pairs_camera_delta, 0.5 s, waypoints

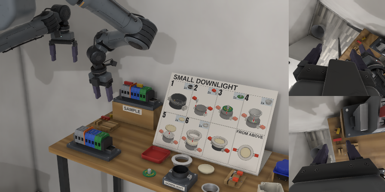R -182 4 1647, 10 85 51, 86 19 -48, 58. L -367 -172 1672, 0 93 36, 98 7 -19, 94. Base. Camera 707, 0 -93 -36

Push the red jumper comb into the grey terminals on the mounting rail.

R: position x=-1 y=+89 z=+34 rotation rx=+0.3 ry=+0.1 rz=-0.2 | L: position x=+0 y=+0 z=+0 | base forward=+0 left=+0 turn_left=+0.0
